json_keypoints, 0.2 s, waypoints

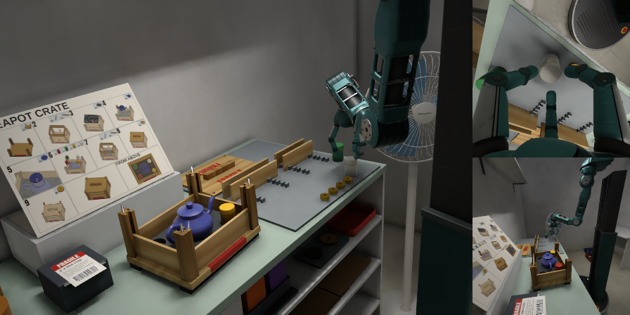R 404 -184 92, 0 0 -100, -34 94 0, 48, tips 0 -33 153, 28 16 152, -28 16 152. Base. Camera -505 752 619, 81 -46 -37, -53 -84 -11
{"arm": {"points": [404.1, -184.5, 212.2, 415.6, -216.1, 92.1, 392.4, -152.2, 92.3], "thumb": [0.0, -32.6, 152.7], "index": [28.0, 16.2, 152.1], "middle": [-27.6, 16.0, 152.0]}, "base": [0.0, 0.0, 0.000]}

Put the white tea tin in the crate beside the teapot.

{"arm": {"points": [403.8, -185.0, 204.1, 415.3, -216.4, 84.1, 392.3, -152.9, 84.2], "index": [28.3, 15.8, 152.1], "middle": [-27.8, 15.9, 152.0]}}
